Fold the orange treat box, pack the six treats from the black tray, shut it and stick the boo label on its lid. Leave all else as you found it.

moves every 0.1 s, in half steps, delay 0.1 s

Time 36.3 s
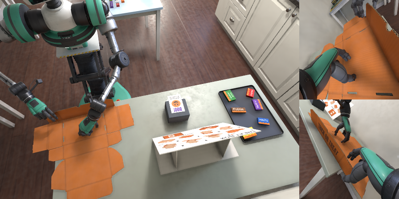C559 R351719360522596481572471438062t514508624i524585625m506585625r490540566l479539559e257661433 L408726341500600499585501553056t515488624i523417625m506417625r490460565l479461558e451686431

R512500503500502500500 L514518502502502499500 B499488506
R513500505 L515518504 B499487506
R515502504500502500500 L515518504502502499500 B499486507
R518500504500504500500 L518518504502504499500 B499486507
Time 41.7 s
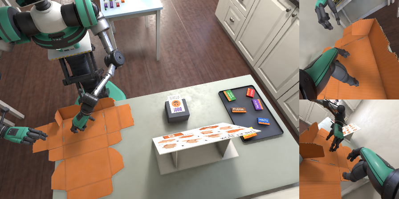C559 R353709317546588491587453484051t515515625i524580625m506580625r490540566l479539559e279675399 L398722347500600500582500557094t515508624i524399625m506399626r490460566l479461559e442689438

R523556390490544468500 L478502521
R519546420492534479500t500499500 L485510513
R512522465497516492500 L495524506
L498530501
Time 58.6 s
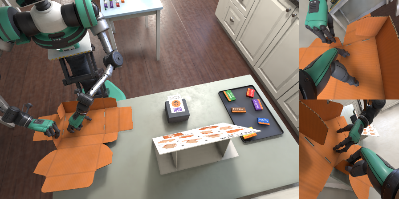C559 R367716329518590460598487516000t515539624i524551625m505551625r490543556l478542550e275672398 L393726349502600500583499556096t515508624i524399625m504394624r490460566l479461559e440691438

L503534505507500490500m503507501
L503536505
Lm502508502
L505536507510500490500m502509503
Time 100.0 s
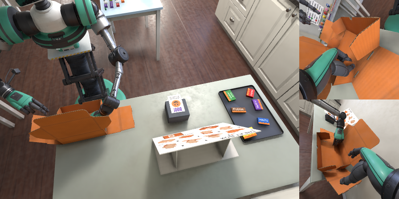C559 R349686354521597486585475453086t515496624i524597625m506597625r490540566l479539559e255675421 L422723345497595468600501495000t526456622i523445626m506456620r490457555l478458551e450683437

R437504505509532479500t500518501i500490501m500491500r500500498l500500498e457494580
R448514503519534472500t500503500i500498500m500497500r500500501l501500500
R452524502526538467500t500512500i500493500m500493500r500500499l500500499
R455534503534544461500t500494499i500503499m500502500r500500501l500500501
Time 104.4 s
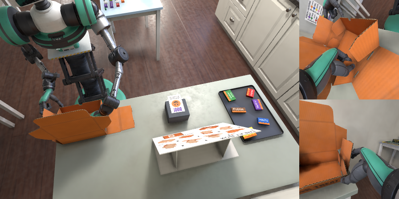C559 R360713363543569441459457420071t515507625i523593626m506591625r490540565l479539558e292708471 L422723345497595469600501495000t526456622i523445625m506456620r490457555l478458551e450683437

R515492490502502513500t503538494i500481500m500482498r500500497l501500497e504506468
R513494491500502514500t502521496i500487500m500491499r500500497l501500497e502506469
R514494492499500516500t501512496i500482496m500486498e501506470
R514496492496500515500t499499500i500485497m500488499r500500497l500500498e506506474
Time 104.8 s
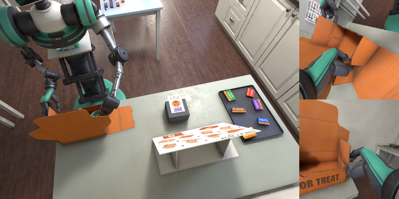C559 R362711362536572441462453420025t517538621i522579626m506575623r490540561l479539555e293709466 L422723345497595469600501495000t526456622i523445625m506456620r490457555l478458551e450683437

R516496491496500515500t499493502i501490498m500493500r500500497l500500498
R516498491498500511500t500493502i501496500m500502502l500501498
Rt501496502i501497500m500502502r500501499
Rt501497501i501499500l500501500
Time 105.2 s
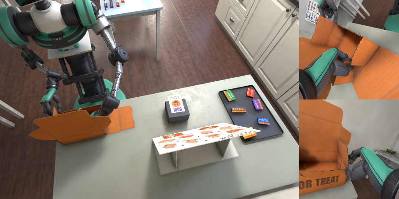C559 R363710361528574439466448422024t514531623i522571625m506568624r490540558l479540552e295710462 L422723345497595469600501495000t526456622i523445625m506456620r490457555l478458551e450683437

Rt501497501i501499500m500500501r499502500
Ri501500500r499501501l500500501
Rt500499500
Rt500502499i500501500m500500499r501499500l500500499
Rt500501499m500501499
R507504495t500499500i500502500m500502500
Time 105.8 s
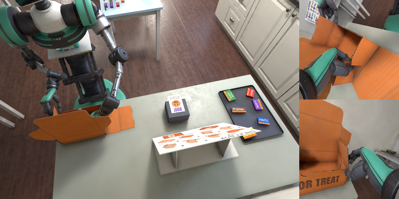C559 R363710361528574439466448422026t514529623i522572625m506568624r490541559l478540553e295710462 L422723345497595469600501495000t526456622i523445625m506456620r490457555l478458551e450683437

R505504494502496499500t500498500i500502500m500503500
Rt500496500i500504500m500504500
Rt501486501i501511500m500510500r499500502l500500502
Rt501477501i502518500m500515501r500498503l500499505
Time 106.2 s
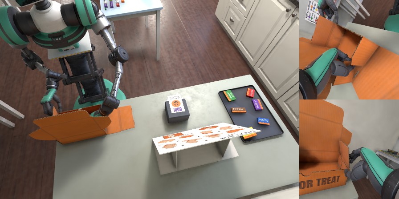C559 R364711361530574440467449421033t514526623i522576625m506572624r491541558l478540552e294710462 L422723345497595469600501495000t526456622i523445625m506456620r490457555l478458551e450683437

R502502496500498500500t502472500i503522499m500516501r499500505
Rt501483500i503517499r500500504l500500502
Rt500496500i501503500r500501503l500500502
Rt500504501i499493501r500500502
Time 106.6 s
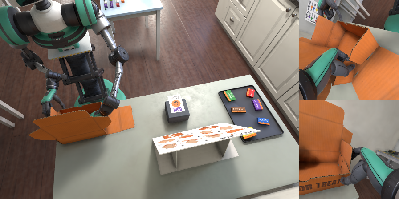C559 R364711360530574440468448421080t515500624i525599624m506589625r490540564l478539557e294710461 L422723345497595469600501495000t526456622i523445625m506456620r490457555l478458551e450683437

R502502496500498500500i499490501r500500502
Rt500504501l501500502
Rt500504500
Ri500498500m500498500
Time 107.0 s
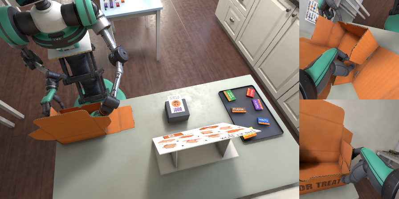C559 R364711360531574440468448420072t515503625i524590625m506589625r490540566l479539559e294710461 L422723345497595469600501495000t526456622i523445625m506456620r490457555l478458551e450683437

Rt500509500i500495500m500495499r500500498l500500499
Rt500513500i499493500m500493499r500500497l500500497
Rt500509501i500495501m500497500l501500497
Rt500506500i500494500m500496500r500500497
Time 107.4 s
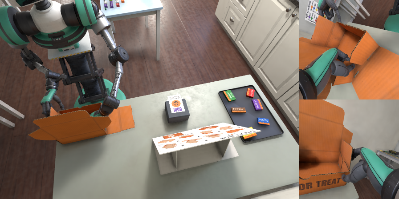C559 R364711360531574440468448420058t515512625i523586625m506583625r490540563l479539557e294710461 L422723345497595469600501495000t526456622i523445625m506456620r490457555l478458551e450683437

Rt500501500r500500497l501501498
Rt500500499l500500498
Rt500499499r500501498l500501498
Rt500499500i501498500m500501501r499501500l499500500
R509500499497490512500t500499500r499501501l500500501
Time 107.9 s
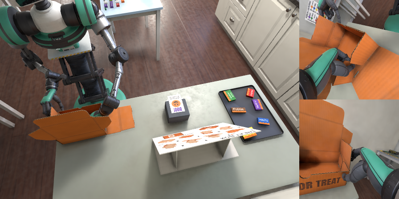C559 R364711360531574440468448421056t515512624i523584625m506581625r491540560l479540555e294710461 L422723345497595469600501495000t526456622i523445625m506456620r490457555l478458551e450683437

R519496499489474530500i500499500r500500502l500499502
R523494498490462537500t500499500r500500502l501500502
R525496497497458537500r500500502
R527502496507458537500r500500502l500500502e447478422
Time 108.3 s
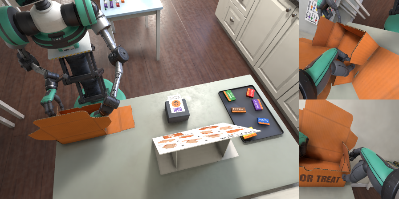C559 R366710360527575440490440420059t515510624i522585625m506582626r490541562l479539556e288709456 L421723345498595469600501495000t526456622i523445625m506457620r490457555l478458551e450683437

R527506493516458536500
R523510488527466535500
R522514487536474533500
R518518484544482530500r500500501
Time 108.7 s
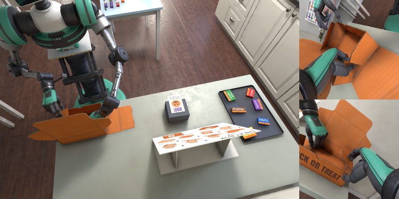C559 R370711360521587456528451417060t514509624i522585625m506582625r490541564l478539558e280704438 L422723345498595469600501495000t526456622i523445625m506456620r490457555l478458551e450683437

R514522482551488527500
R510518486540494518500
R504512492520498508500
hold
